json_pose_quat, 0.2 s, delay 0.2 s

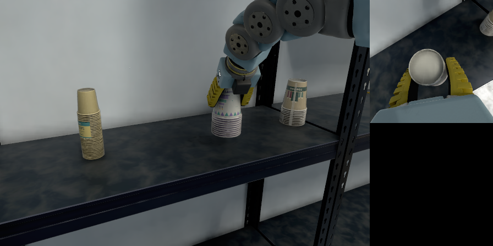R 673 -113 114, 62 -19 -76, -29 -96 1, 60. Camera 80 273 316, 85 -39 -35, -41 -91 0
{"arm": {"position": [0.673, -0.113, 0.114], "rotation": [0.053, 0.929, -0.136, 0.341], "gripper": 0.060}}

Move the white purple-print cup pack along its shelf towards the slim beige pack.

{"arm": {"position": [0.684, -0.042, 0.103], "rotation": [0.024, 0.938, -0.065, 0.341], "gripper": 0.050}}
